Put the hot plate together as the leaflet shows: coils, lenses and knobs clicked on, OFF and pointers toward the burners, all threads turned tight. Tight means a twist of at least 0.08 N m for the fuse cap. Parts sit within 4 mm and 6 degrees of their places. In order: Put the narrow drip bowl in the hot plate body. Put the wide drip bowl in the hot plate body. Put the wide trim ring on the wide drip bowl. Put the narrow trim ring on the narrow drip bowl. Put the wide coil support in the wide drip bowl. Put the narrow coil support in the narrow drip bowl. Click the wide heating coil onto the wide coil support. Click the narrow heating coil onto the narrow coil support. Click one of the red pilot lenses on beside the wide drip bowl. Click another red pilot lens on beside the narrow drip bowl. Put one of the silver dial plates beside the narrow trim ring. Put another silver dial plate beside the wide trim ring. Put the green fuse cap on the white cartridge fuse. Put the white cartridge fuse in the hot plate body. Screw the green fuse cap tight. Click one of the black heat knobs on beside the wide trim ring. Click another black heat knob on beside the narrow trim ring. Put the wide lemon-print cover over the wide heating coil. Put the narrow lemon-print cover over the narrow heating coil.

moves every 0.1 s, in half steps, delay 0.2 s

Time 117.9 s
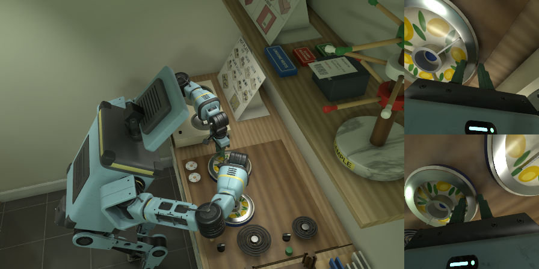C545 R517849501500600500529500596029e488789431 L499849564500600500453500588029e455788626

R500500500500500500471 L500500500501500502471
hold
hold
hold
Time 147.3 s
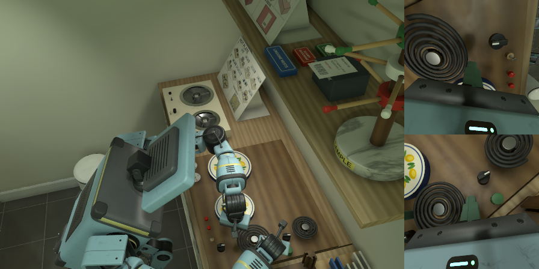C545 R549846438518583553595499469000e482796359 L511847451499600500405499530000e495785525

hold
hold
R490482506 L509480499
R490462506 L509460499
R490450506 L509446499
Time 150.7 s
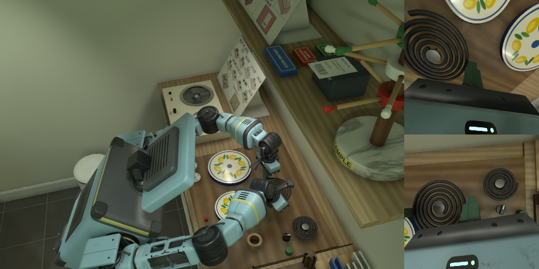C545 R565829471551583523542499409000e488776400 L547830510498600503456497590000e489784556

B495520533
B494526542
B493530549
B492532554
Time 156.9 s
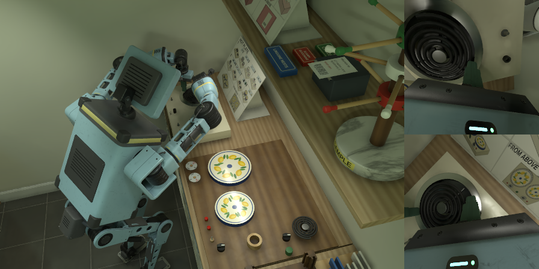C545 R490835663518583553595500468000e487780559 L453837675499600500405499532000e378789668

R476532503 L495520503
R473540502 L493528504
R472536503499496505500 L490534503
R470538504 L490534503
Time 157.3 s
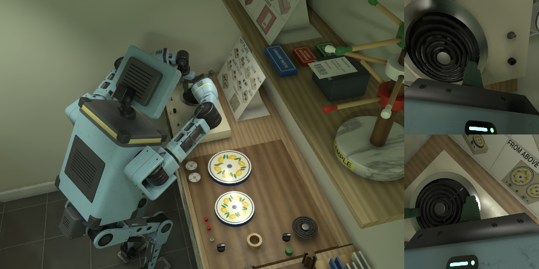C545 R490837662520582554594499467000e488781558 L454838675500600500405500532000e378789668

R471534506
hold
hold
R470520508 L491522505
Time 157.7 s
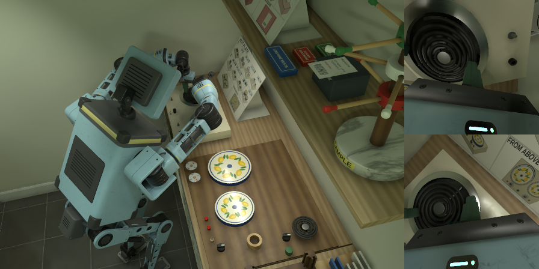C545 R490838662520581555594499466000e488781558 L454838675501600501405501532000e378789668

R471506510 L491508505
R472496512 L491500505
R476488510 L489492504
R488486503 L480490510
R512488493 L472494512
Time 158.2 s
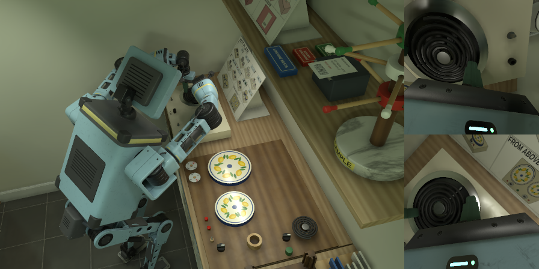C545 R489838663519583552594499467000e487781559 L453838675499600500405499532000e377789668

R515506491 L479508508
R507520496 L495518503
R493516504 L510516497
R485506509 L519510493
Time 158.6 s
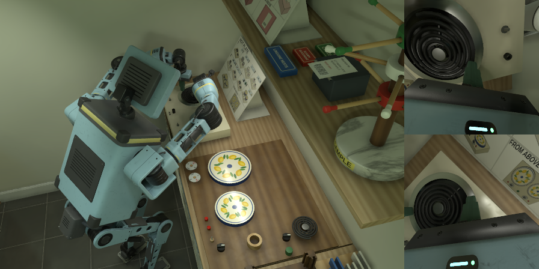C545 R490838662517583553595501469000e489782558 L449838677499600500405499532000e374789669

R486506508 L519510493
L513510495
hold
hold
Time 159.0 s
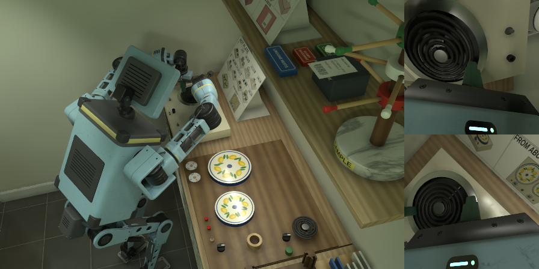C545 R488838663517583553595501469000e488782559 L451838676499600501405499531000e376789669

R500500500 L507502496
R500496500 L507496496
R501494502 L504494500
hold
hold
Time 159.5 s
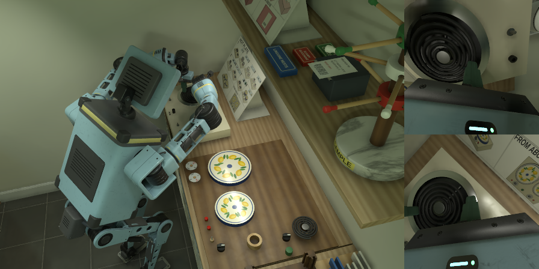C545 R489838663517583553595501469000e488781558 L452838676499600500405499532000e377789668

L500500500
R500502500
R500504500 L496498500
R500508500 L490496503
R500508500 L484496507
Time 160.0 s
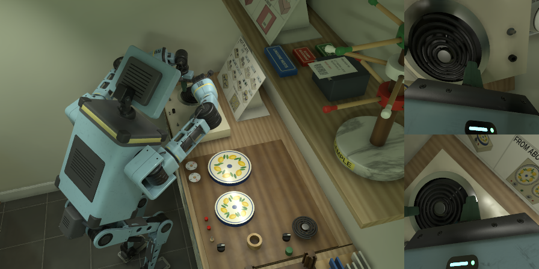C545 R488837663517583553595501469000e488782559 L452837676499600500405499532000e376789669

R500506500 L479498508
R502506499 L479500508
L482502506
R503506498 L490504503
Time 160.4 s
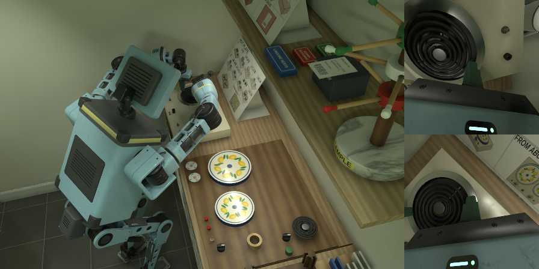C545 R488838663517583553595501469000e488782559 L448837677499600500405499532000e372789670

R505506497
L501508502
R503504498 L500512500e503498501
R503500498 L500512500
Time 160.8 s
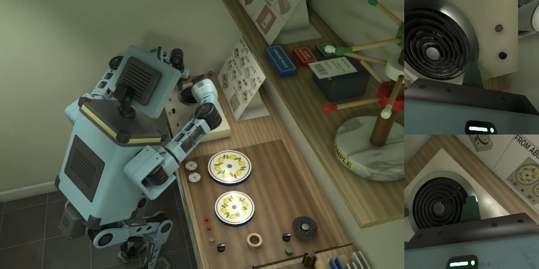C545 R489838663516583554595501469000e488782558 L446837678499600500405499532000e371789670

R503494498e497490499 L500506500
R502494499 L500504500
L500502500
hold
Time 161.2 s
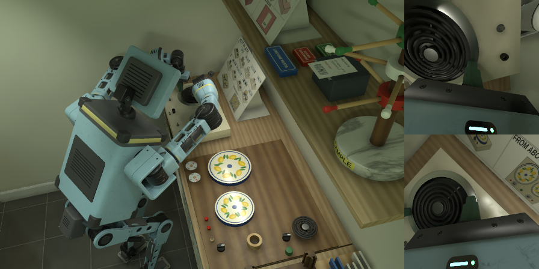C545 R489837662517583553595501469000e488780558 L446839678499600500405499532000e371789671

hold
R498502501 L502502499
R493504504 L505504497
R487504505 L511502496
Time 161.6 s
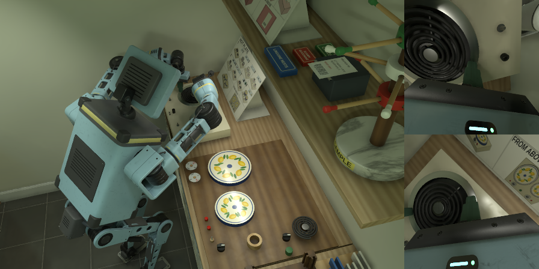C545 R489837663517583553595501469000e488781558 L446839678499600500405499532000e371789670

R482502506 L516500493
R484502505 L513500495
hold
hold
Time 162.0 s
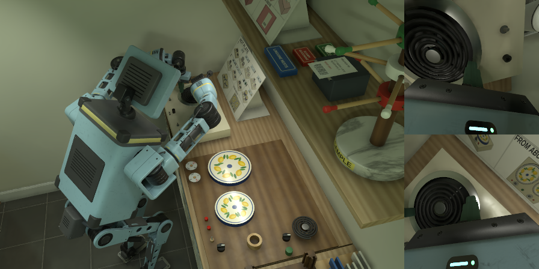C545 R488838663518583553595500468000e487781559 L448840677498600500405498531000e373789670

R487498505 L510498497
R487496505 L510494497
hold
hold
R496498500 L504496500
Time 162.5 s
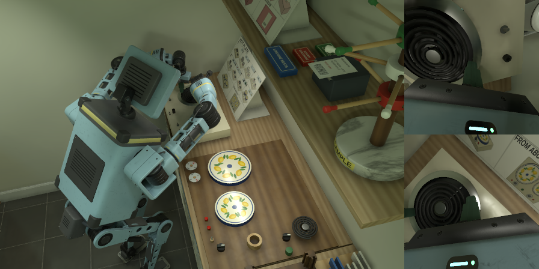C545 R488838663518583552595500468000e486780559 L448840677497600500405497531000e373789670

R502500499 L498498501
R503500498 L497498502
R502496499
R501478497
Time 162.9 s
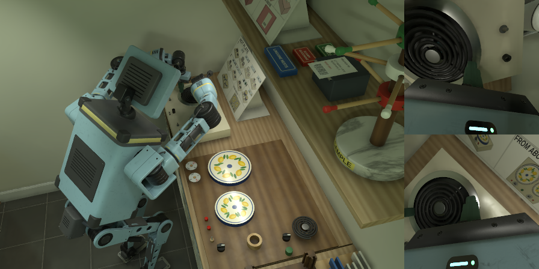C545 R488838663517583553595501468000e487781559 L447840677499600500405499532000e372789670

R506460490500502500500 L500496500
R525466455497510502500 L500494500
R547484419496518505500 L500494500
R561498396494522506500 L502494499
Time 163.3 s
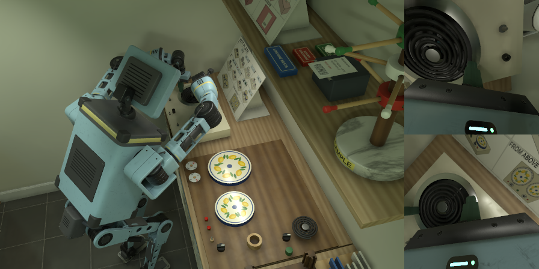C545 R490832659518584552594501466000e490777555 L447839678499600500405499532000e372789670

R564502388494524506500e548468413 L502494499
R562504386494524506500e544472409 L500494500
R562504386492524507500e539480409 L498494501
R564504385491524505500e535488410 L500494500
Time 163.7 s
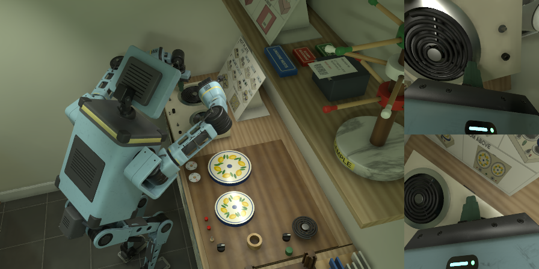C545 R503832635523586545587504450000e500770536 L447838677499600500405499532000e372789670

R564506385491526505500e535506407 L500496500
R564506385494526506500e534520405 L500496500
R564506385494524506500e528520402 L500494500
R564504385492524507500e523530402 L500494500
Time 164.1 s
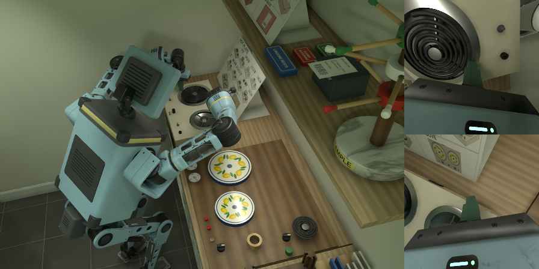C545 R516833611526589537576505435000e508771516 L447837678499600500405499532000e372788670

R561504384491526505500 L500494500
R561506384491526505500 L500494500
R562502386494524506500e502530410 L500492500
R561504384494524506500e499538412 L500494500
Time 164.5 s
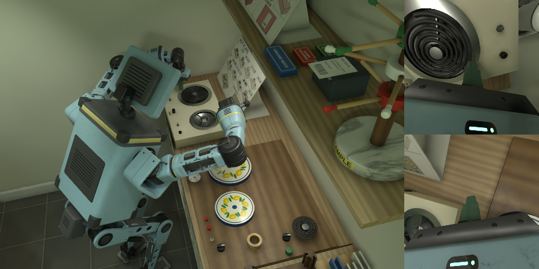C545 R529834586528592527562504422000e511776495 L447835677499600500405499532000e372788670

R561506384493524504500e492530416 L500494500
R561504387491524505500e488528426 L500494500
R559502388492524507500e486534429 L500496500
R552504399494522506500e486530441 L500496500
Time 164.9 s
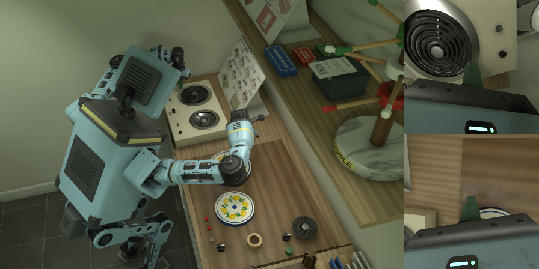C545 R542835561528594518547503412000e510784476 L447834677499600500405499532000e372787670

R542504419495518503500e486514457
R528502446497512502500e491510473 L500496500
R517500469498508501500e496504489
R508500486e498500497 L500498500
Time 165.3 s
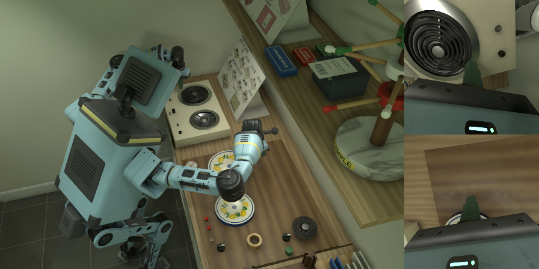C545 R551836543527596512535501406000e507788466 L447833677499600500405499532000e372786670

Re500502500
hold
R500500500
R502500496498502501540
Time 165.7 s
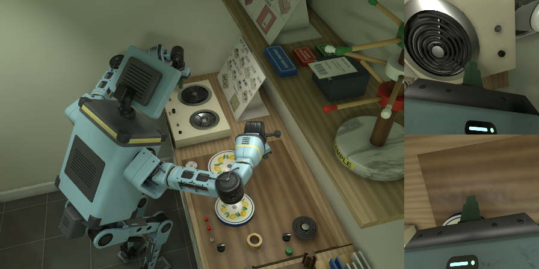C545 R552836541527596511534501406000e507789466 L447833677499600500405499532000e372786670

R510500478499506503540
R517500455500514504540
R527500424501522506540
R533500403501528509540
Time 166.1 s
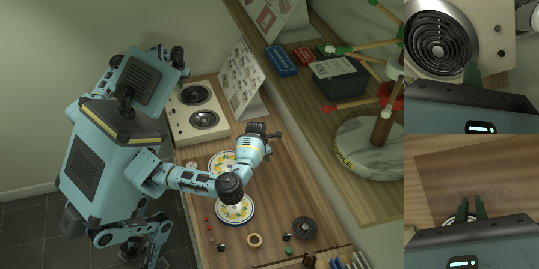C545 R553836537526596509529501404031e506790463 L447833678499600500405499532000e372787670

R539500393500532512540
R539500390500532512540
R538500389502532511536
R538500389500532512500
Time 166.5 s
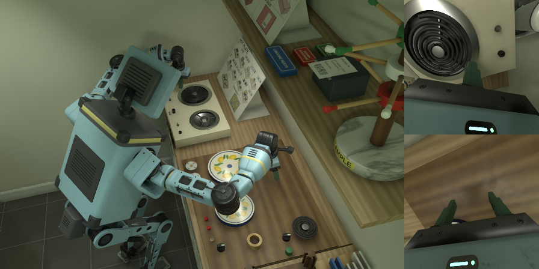C545 R561836515520598505507503400088e502794455 L447833677499600500405499532000e372787670

R539500390500532512500
R539500393499534510500
R538500391499534510500
R538500391500532512500
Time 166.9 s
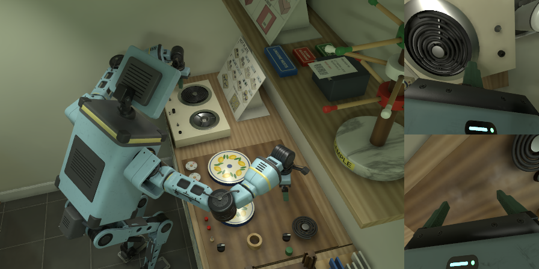C545 R569836491512599501482504402110e499796451 L447833677499600500405499532000e372787670

R538500391500532512500
R538500396501532509500
R533502411500528507500
R526506426498524508500
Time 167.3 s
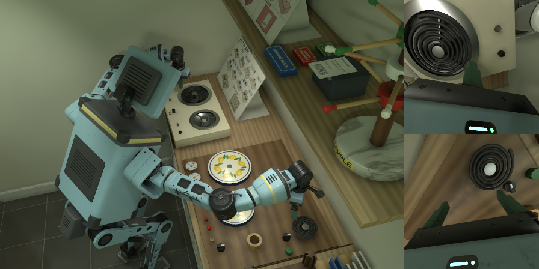C545 R577836467504600501458502409110e501795454 L447833677499600500405499532000e372787670

R520516448499518505500
R513532471
R507530489
R504514495
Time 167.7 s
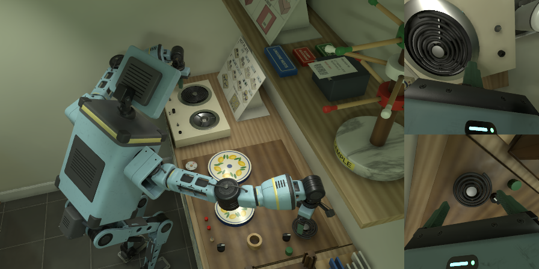C545 R581839455499600500447500415110e506794462 L447833677499600500405499532000e372787670

hold
hold
hold
hold
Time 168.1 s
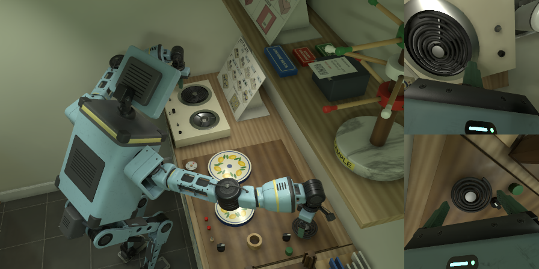C545 R582841455500600500447500415110e506794462 L447833677499600500405499532000e372787670

R500514504
R500526507
R499528505
R499522503
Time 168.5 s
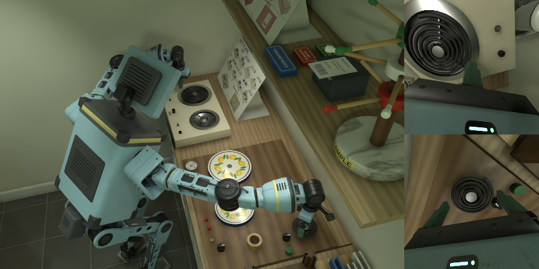C545 R582844456500600500447500415110e506795461 L447833677499600500405499532000e372787670

R500512500
hold
hold
R501502502500500500460
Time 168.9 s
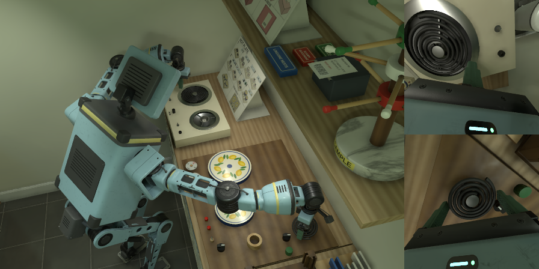C545 R582847456500600499447500415110e505796461 L447833677499600500405499532000e372787670

R501502502500500500460
R500502500502500499460
R499502498500500500460
R502504499500500500460
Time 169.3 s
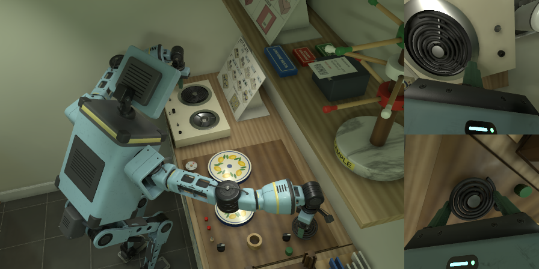C545 R582846456500600499447499415080e505796461 L447833678499600500405499532000e372786670

R504502507502500499460
R506502510502500499460
R503502505502500499463
R502500503502498499500
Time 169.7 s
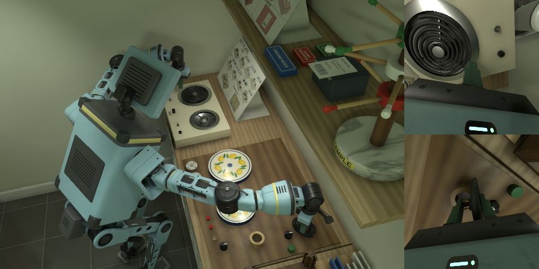C545 R582847455500600499446499416034e505796461 L447833677499600500405499532000e372787670

hold
R502498503
R502480503
R502458503e502478511
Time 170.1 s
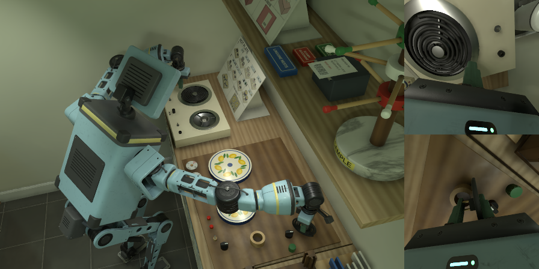C545 R582847456500600499447499415033e505796461 L447833677499600500405499532000e372787670

R499444505
R495444512
R483462531
R470480548
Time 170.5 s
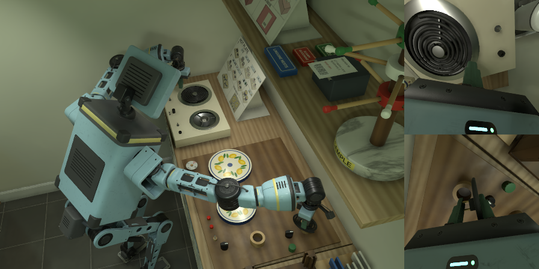C545 R581837457500600500447500415033e505792461 L447833677499600500405499532000e372786670

R460488561
R448490580
R438492600
R433494607
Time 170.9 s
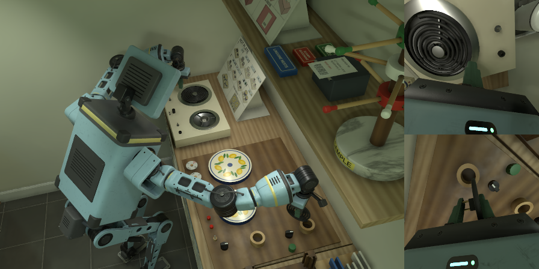C545 R573834470500600500447500415033e500795452 L447833677499600500405499532000e372786670

R432494608
R430494609
R431496611
R431496611
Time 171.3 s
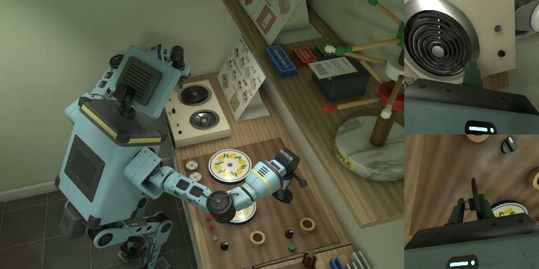C545 R559833493500600500447500415033e499796450 L447833677499600500405499532000e372786670

R431496611
R431494611501498502500e520474537
R431494611e523470542
R431494611e525466553
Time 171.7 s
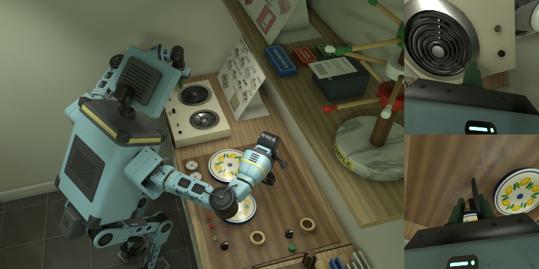C545 R544832516500600499448499415033e502793455 L447833677499600500405499532000e372786670

R431498611e528472563
R431494611e528472570
R431494611e526470580
R430496609e522470584
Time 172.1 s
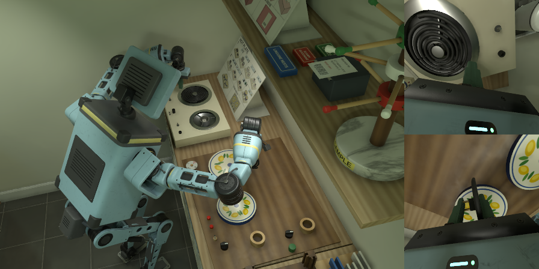C545 R530831540500600499448499415033e508787468 L447833677499600500405499532000e372786670

R431494611500498500500e519472591
R430496609e514474598
R432494608e507472601
R432494608e500476605
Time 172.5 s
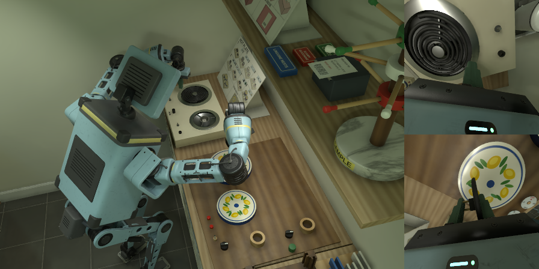C545 R515830563500600499448499414033e512781488 L447833677499600500405499532000e372786670

R432494608501498502500e493482606
R429496607e485482611
R431496606e477484609
R432494608e469490609
